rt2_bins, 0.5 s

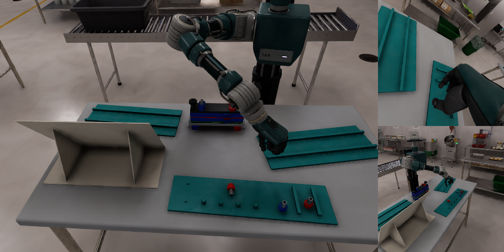R 558 44 133, -1 1 -100, 14 99 0, 14, tips 15 26 125, 15 67 125, 7 43 74, -10 40 66, -21 39 60. Base. Camera 1182 -19 751, -71 -24 -66, -29 96 -4

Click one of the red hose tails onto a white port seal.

0 178 202 111 125 128 63 216 128 128 128 128 128 128 128 128 128 128 128 128 128 128 128 128 128 128
